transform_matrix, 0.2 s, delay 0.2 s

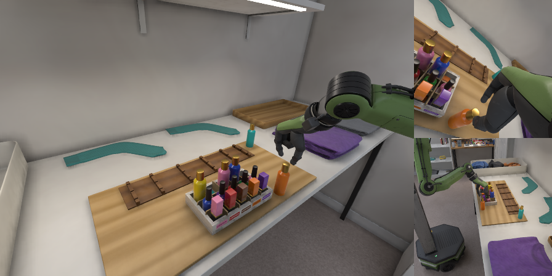R 380 -346 143, -7 -12 -99, 86 -51 0, 17, tips 15 24 124, 15 69 126, 7 43 74, -10 40 66. Base. Camera 306 155 418, 51 -74 -45, -81 -58 3
matrix: 0.506 0.859 -0.072 0.380 0.851 -0.511 -0.122 -0.346 -0.141 0.001 -0.990 0.143; gripper: 0.017; thumb: 0.015 0.024 0.124; index: 0.015 0.069 0.126; middle: 0.007 0.043 0.074; ring: -0.010 0.040 0.066
base: 0.000 0.000 0.000

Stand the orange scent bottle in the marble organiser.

matrix: 0.520 0.851 -0.074 0.378 0.843 -0.525 -0.120 -0.348 -0.141 0.000 -0.990 0.141; middle: 0.006 0.043 0.074
